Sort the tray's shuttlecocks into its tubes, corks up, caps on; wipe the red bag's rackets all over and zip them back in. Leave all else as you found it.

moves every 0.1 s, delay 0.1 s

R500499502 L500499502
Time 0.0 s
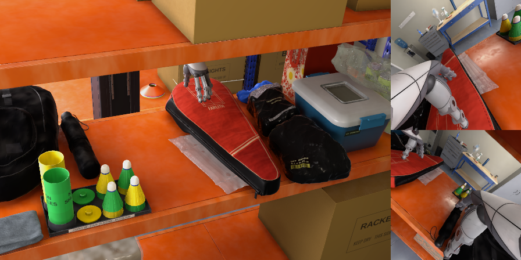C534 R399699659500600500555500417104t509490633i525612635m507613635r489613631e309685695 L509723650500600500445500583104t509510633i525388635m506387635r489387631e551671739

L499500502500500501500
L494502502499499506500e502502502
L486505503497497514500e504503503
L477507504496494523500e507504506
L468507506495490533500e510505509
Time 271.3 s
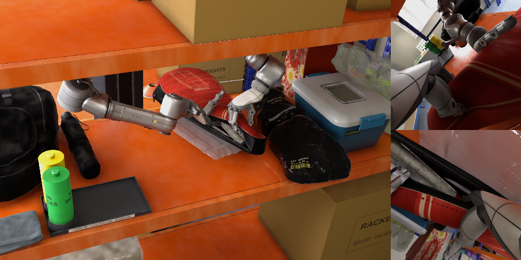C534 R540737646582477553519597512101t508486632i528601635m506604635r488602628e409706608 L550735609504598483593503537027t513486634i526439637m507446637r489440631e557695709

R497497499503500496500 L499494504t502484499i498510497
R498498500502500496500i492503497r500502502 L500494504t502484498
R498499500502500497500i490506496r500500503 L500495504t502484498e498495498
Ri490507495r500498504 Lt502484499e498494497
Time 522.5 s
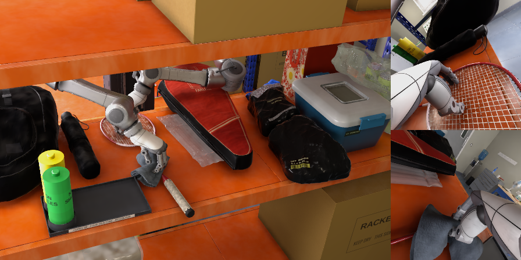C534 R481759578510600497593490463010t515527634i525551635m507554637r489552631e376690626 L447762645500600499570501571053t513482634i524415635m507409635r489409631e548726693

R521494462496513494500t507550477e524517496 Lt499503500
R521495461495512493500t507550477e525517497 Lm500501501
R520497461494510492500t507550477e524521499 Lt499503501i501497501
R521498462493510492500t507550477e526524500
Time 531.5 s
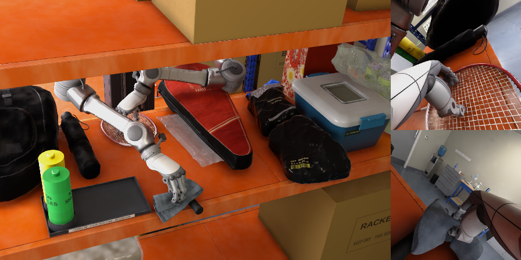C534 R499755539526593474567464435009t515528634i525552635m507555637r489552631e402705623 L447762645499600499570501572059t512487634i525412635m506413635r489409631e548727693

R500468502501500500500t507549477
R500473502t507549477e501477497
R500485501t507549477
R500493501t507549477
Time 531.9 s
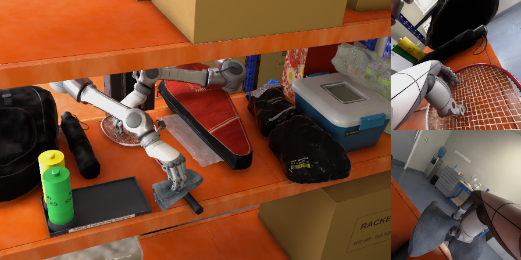C534 R499743539526593475567464435009t515528634i525552635m507555637r489552631e400696622 L447762645499600499570501572059t512487634i525411635m506413635r489409631e548727692

Rt507549477
Rt507549477
Rt507549477
Rt507549477
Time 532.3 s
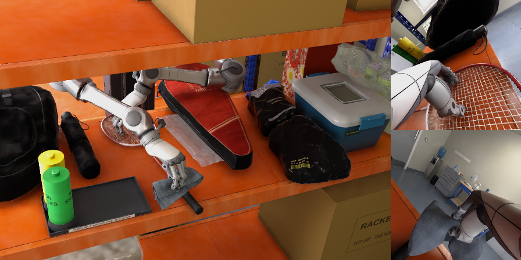C534 R499743539526593475567464435009t515528634i525552635m507555637r489552631e399695622 L447762645499600499570501571059t512487634i525412635m506413635r489409631e548727692

Rt507549477
Rt507549477
Rt507549477
Rt507549477
Rt507549477
Rt507549477
Rt507549477
R494500501501502501500t507549477 L502499501t499504501i500495500m500494501r500496500
R481499501503505502500t507549477 L502487501t497520499i500480497m500484499r500483498
R466498501505507504500t507549477 L502469501t495533495i500465491m500464492r500468493
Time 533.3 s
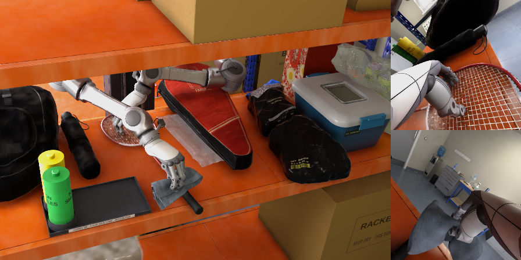C534 R497743539525594476566465434009t515528634i525552635m507555637r489552631e399695622 L447762645500600500570500572064t512489634i525408635m507409635r489407631e548726692

R454497502506510505500t507549477 L504453502t495533492i500466489m500464489r500466489
R448497503507512506500t507549477 L514451501t497523491i500478491
R447498503507512506500t507549477 L529458499m500490495
R448499502507512506500t507549477e473485505 L542468497i500498498r500497498
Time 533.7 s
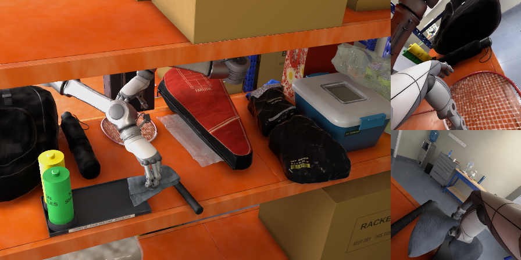C534 R477742540516597481558475422009t515528634i525552635m507555637r489552631e386691624 L451744645500600500570500572104t507526626i525371624m507371625r489371621e550716689

R448500501508512506500t507549477e475484505 L550476496
R455504501507510506500t507549477e481489505 L552480495
R466513501505507505500t507549477 L551482495
R479521501503505503500t507549477 L550484489499502500500
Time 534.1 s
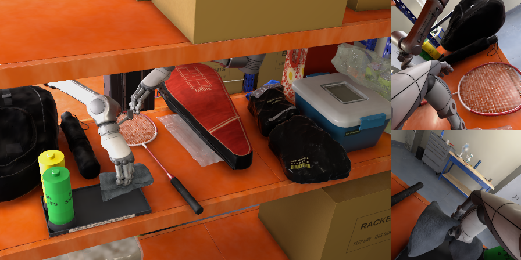C534 R457744541507599489547487413009t515528634i525552635m507555637r489552631e374685627 L472734642500600500570501571104t507526626i525370623m507370624r489369620e565707696

R491525501502503501500t507549477 L547485480498505500500
R498526501501502501500t507549477 L540491470496508500500
R500524501t507549477 L530496460494512500500
R500517502t507549477 L521501454493515501500
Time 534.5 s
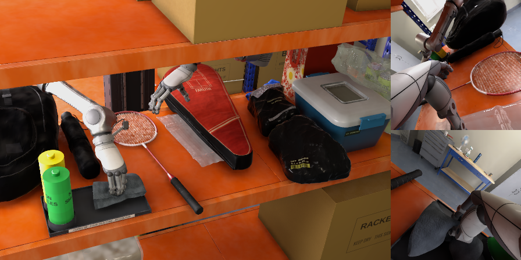C534 R453755542505599491544490411009t515528634i525552635m507555637r489552631e373689627 L489729631499600496576504564104t507526626i525370623m507370624r489369620e575702703

Rt507549477 L514503451492516501500
Rt507549477 L512505451491516501500
R500501502t507549477 L512506451491516500500
Rt507549477 L512506450491516500500
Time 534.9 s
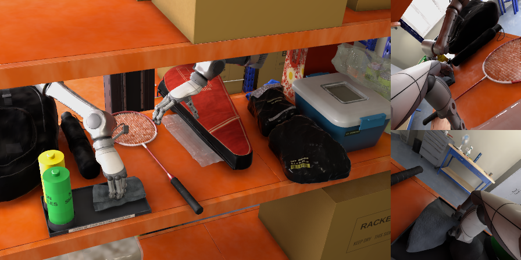C534 R453757542505599491544489411009t515528634i525552635m507555637r489552631e373692627 L495731609494599486589512544104t507526626i525370623m507370624r489369620e569702698

Rt507549477 L511505450491516501500
Rt507549477 L509504457492514501500
Rt507549477 L507503469493511500500
Rt507549477 L504502482495506499500
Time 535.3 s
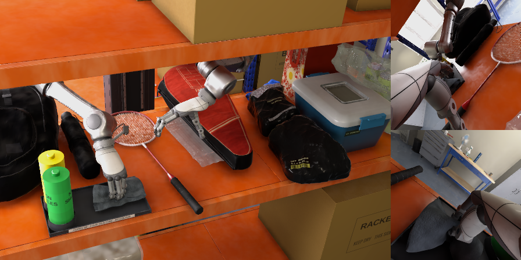C534 R453758541505599491544489411009t515528634i525552635m507555637r489552631e373692627 L498733588488597477596517522104t507526626i525370623m507370624r489369620e554700687

Rt507549477 L502501494498502499500
Rt507549477
Rt507549477 L500499502
Rt507549477
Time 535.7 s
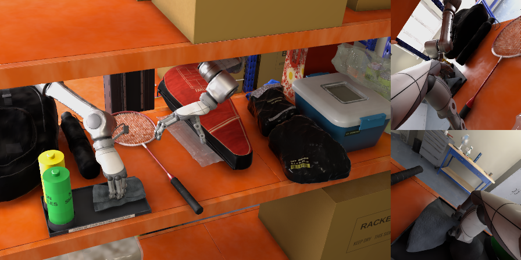C534 R453757541505599490544489411009t515528634i525552635m507555637r489552631e373692627 L499734585487596475597517518104t507526626i525370623m507370624r489369620e547699684

R501501502500500500500t506544481i494480490m498488493r499500499
Rt501521494i499504500m500508499r499517502
Rt498491499i501531502m501533501r500530502
Rt497480499i501536501m501537500r499538501
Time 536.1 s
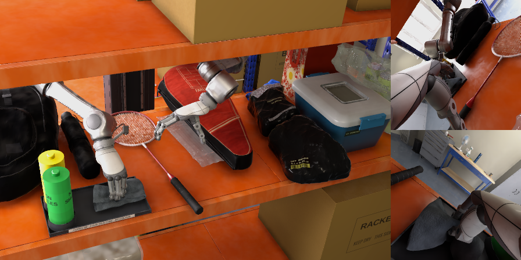C534 R453758541505599490545489411014t515529634i525558636m505561637r488561632e373692627 L499734585488596475597517518104t507526626i525370623m507370624r489369620e547699684

Rt496474500i499534497m501528497r500527499
Rt497479499i498519497m501513497r500513499
Rt499494500i499506499m501503499r501504499
Rt500502500
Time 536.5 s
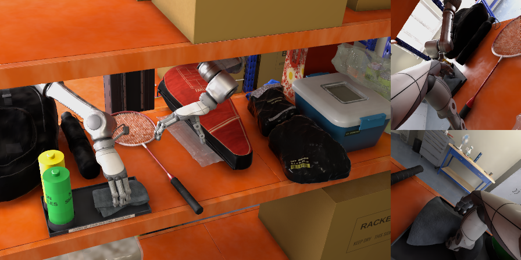C534 R453758542505599491544490411075t511504633i524596635m507595635r488593632e373692627 L499734584488596475597517518104t507526626i525370623m507370624r489369620e547699684

hold
Ri500499500m500499500
hold
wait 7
R500491502
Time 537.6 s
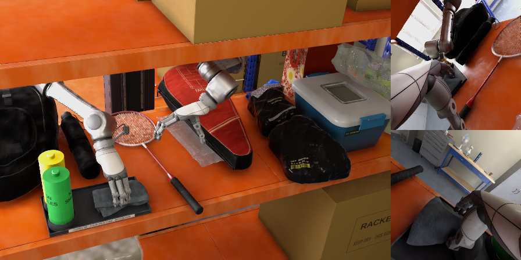C534 R453758542505599491544490411070t512508634i525594635m507594635r489594631e373692627 L499734585488596475597517518104t507526626i525370623m507370624r489369620e547699684

R500478502
R500465501e501479499
R500456502
R501452502
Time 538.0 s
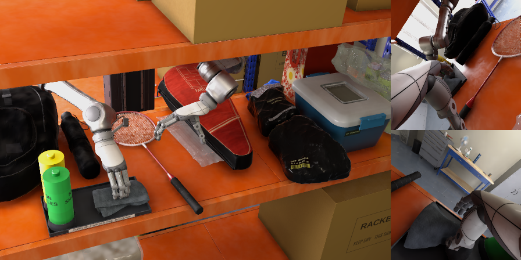C534 R453748541505599490544489411070t512508634i525594635m507594635r489594631e372687627 L499734584488596475597517518104t507526626i525370623m507370624r489369620e547699684

R501452502
R500457501
R500464501
R501476502
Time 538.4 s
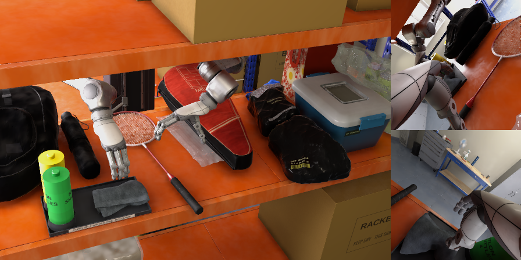C534 R453730542505599490544489411070t512508634i525594635m507594635r489594631e371678628 L499734585488596475597517518104t507526626i525370623m507370624r489369620e547699684

R501489502
hold
hold
hold
B500499504
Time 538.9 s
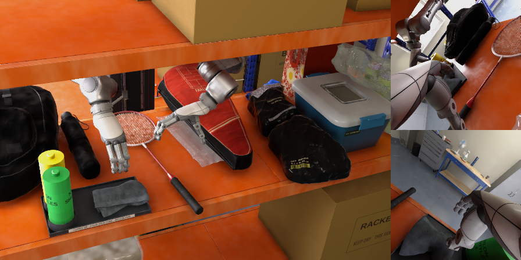C534 R453725541505599491544490411070t512508634i525594635m507594635r489594631e371675628 L499734584488596475597517518104t507526626i525370623m507370624r489369620e547699684

B501497517
B501495535
B502492551
B502490561
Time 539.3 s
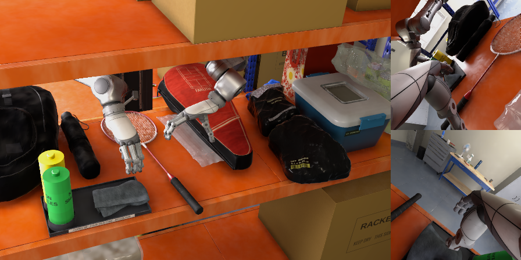C534 R467726542506599491550489414070t512508634i525594635m507594635r489594631e377675624 L510734588490596474595517525104t507526626i525370623m507370624r489369620e550699688

B503490566
B503491563
B502492553
B501494540
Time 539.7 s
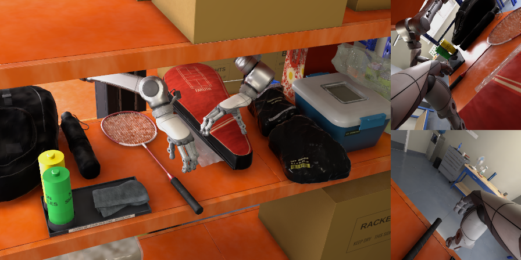C534 R505726546507599492565490425070t512508634i525594635m507594635r489594631e401675611 L539734599494596473589517542104t507526626i525370623m507370624r489369620e560699706

B501496522
hold
hold
hold
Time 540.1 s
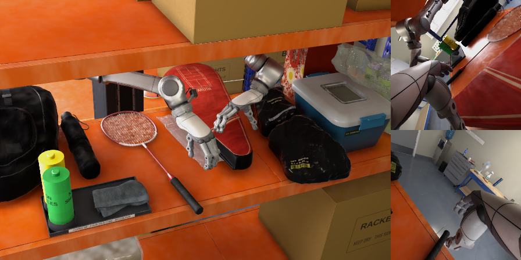C534 R516726549507599492569490429070t512508634i525594635m507594635r489594631e412675607 L546734604496596472587517547104t507526626i525370623m507370624r489369620e562699713

hold
L500499503
Ri500501500
Rt499496501i501506501m500504500r499491499
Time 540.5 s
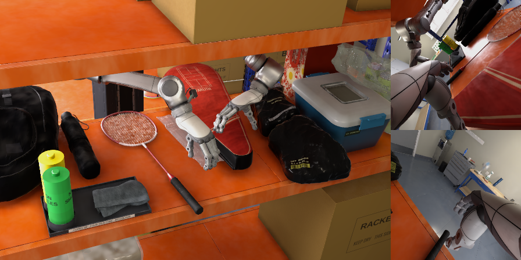C534 R516725549507599492569490429070t512508634i525594635m507594635r489594631e412675607 L546734604496596472587517547104t507526626i525370623m507370624r489369620e562699713

Rt498489501i501511501m500510501r499466486
Rt498485500i500512501m500515501r499455465
Rt498487499i500511499m500515500r501462450
Ri500507498r501483459
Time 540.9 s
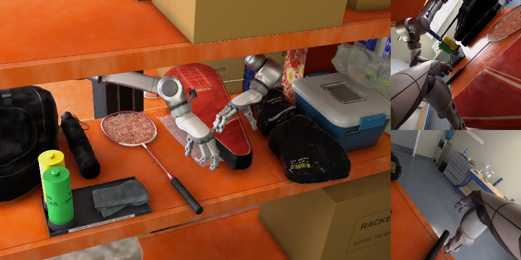C534 R516726549507599492569490429096t509494634i525607636m507606636r488552606e412675607 L546734604496596472587517547104t507526626i525370623m507370624r489369620e562699713

Rm500504499
Rr501499493
Rt500502501r500500495
R498501508498496499500t501506501i500501499m500496500 L500505502
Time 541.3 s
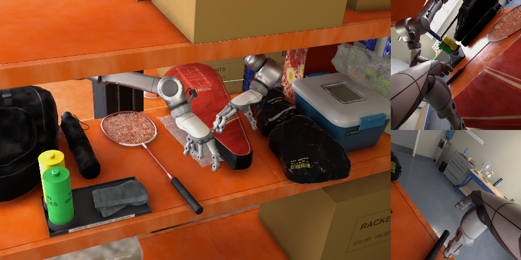C534 R516726549507599492569490429104t509490633i525608636m507613635r489543575e412675607 L546734604496596472587517547104t507526626i525370623m507370624r489369620e562699713

R496504518496491498500t501509501i500498499m500493500 L501515503
R494506526495486496500t502510500i501495499m500490500 L501523504
R493507530495484496500t501507500i501494499m500490500 L500525504
R493508532495483495500i500493499m500489500 L500525503
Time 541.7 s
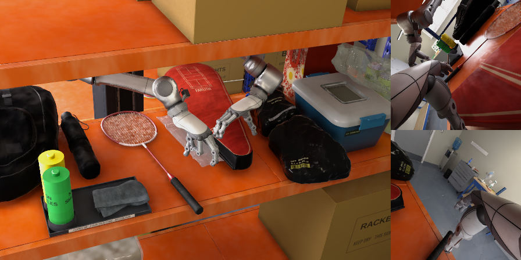C534 R514728556512599488578483440086t510501636i526603636m507604635r489543571e405676607 L547741604496596472587517547104t507526626i525370623m507370624r489369620e562702714

R494508532494482495500t500502499i500492500m500489500 L500525502
R494510532494482495500t501505500i500490500m500489500 L500523502
R495511532495482495500t501509500i500490500m500489500 L500520502
R496511533496482494500t502510500i500489500m500489500 L500513502
